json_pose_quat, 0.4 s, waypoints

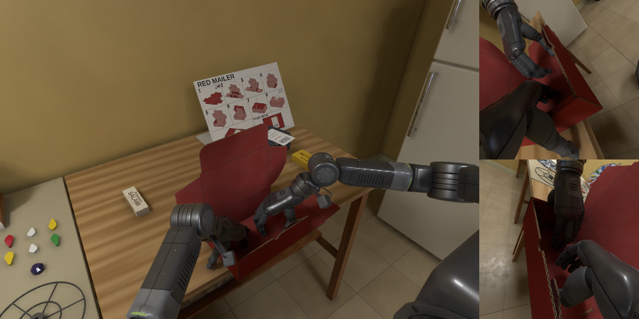R 450 -36 871, -6 10 -99, 52 85 6, 41, tips 15 20 124, 21 76 125, 4 76 125, -13 77 122, -28 78 109. L 466 105 858, 14 8 -99, -14 99 6, 96, tips 15 11 123, 21 -105 124, 4 -106 124, -13 -102 121, -28 -101 104. Base. Camera 31 328 1496, 70 -43 -57, -53 -85 -2
{"right": {"position": [0.450, -0.036, 0.871], "rotation": [0.042, -0.268, -0.962, -0.042], "gripper": 0.041, "thumb": [0.015, 0.020, 0.124], "index": [0.021, 0.076, 0.125], "middle": [0.004, 0.076, 0.125], "ring": [-0.013, 0.077, 0.122], "little": [-0.028, 0.078, 0.109]}, "left": {"position": [0.466, 0.105, 0.858], "rotation": [0.074, -0.068, 0.994, 0.034], "gripper": 0.096, "thumb": [0.015, 0.011, 0.123], "index": [0.021, -0.105, 0.124], "middle": [0.004, -0.106, 0.124], "ring": [-0.013, -0.102, 0.121], "little": [-0.028, -0.101, 0.104]}, "base": [0.000, 0.000, 0.000]}

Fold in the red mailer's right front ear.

{"right": {"position": [0.463, -0.098, 0.870], "rotation": [0.089, -0.356, -0.928, -0.065], "gripper": 0.042, "thumb": [0.016, 0.018, 0.124], "ring": [-0.013, 0.077, 0.121], "little": [-0.028, 0.079, 0.109]}, "left": {"position": [0.464, 0.107, 0.844], "rotation": [0.065, -0.068, 0.994, 0.059], "thumb": [0.016, 0.012, 0.123], "index": [0.021, -0.107, 0.123], "middle": [0.004, -0.106, 0.125], "ring": [-0.013, -0.103, 0.122]}}
